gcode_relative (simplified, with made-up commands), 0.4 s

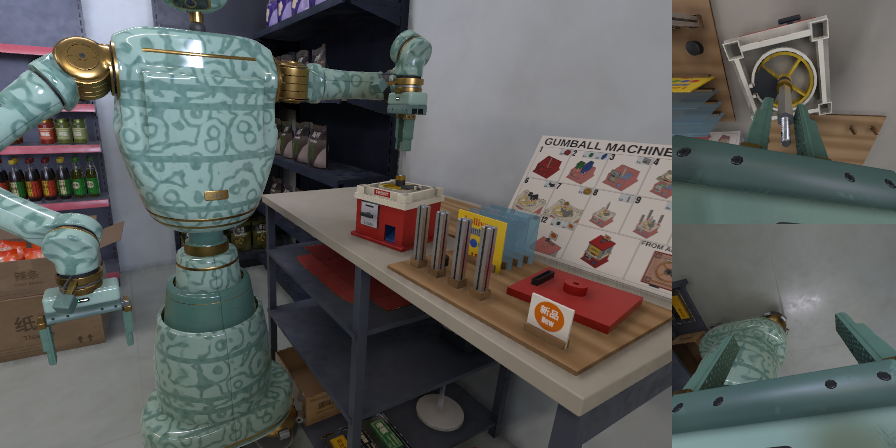R 359 -293 706, 0 0 -100, 0 -100 0, 110. L 380 396 1056, 0 0 -100, -97 23 0, 25. Base. Camera 1113 -237 1143, -82 50 -29, 52 86 3

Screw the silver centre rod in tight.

T2 G91 G1 X-0.3 Y0.2 Z0.0 A0.3 B-0.3 C-28.8 S12.4
